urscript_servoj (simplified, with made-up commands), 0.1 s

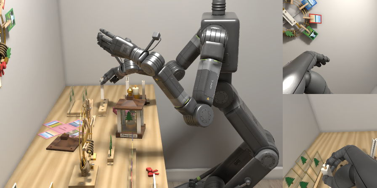R joints 37 -1 -45 83 -33 -93 132, 596 -63 166, 74 14 -66, 19 -98 0, 11, tips 15 32 124, 24 59 125, 7 58 125, -10 42 56, -22 42 51. L joints 9 26 39 124 89 -47 45, 416 354 492, 51 -84 18, -77 -54 -36, 96, tips 15 12 123, 21 -106 124, 4 -106 125, -13 -107 122, -28 -104 102. Torso joints 336. Base. Camera 44 1840 752, 17 -93 -32, -99 -17 -2
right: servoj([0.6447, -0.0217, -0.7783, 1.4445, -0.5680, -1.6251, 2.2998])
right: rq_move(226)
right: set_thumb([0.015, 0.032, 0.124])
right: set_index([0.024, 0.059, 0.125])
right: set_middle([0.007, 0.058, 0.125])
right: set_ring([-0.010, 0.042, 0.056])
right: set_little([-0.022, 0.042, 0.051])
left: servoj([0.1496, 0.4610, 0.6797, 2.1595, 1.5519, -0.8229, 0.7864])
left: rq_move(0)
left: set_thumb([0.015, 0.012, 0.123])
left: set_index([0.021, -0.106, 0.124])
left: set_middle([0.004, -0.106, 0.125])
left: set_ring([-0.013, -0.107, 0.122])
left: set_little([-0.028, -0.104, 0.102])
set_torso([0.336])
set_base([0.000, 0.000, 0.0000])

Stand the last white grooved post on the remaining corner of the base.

right: servoj([0.6704, 0.0307, -0.7655, 1.5838, -0.4947, -1.6808, 2.2030])
right: rq_move(255)
right: set_thumb([0.017, 0.050, 0.118])
right: set_index([0.023, 0.051, 0.122])
right: set_middle([0.005, 0.050, 0.121])
right: set_ring([-0.011, 0.042, 0.056])
left: servoj([0.1514, 0.4635, 0.6792, 2.1614, 1.5488, -0.8225, 0.7920])
set_torso([0.335])
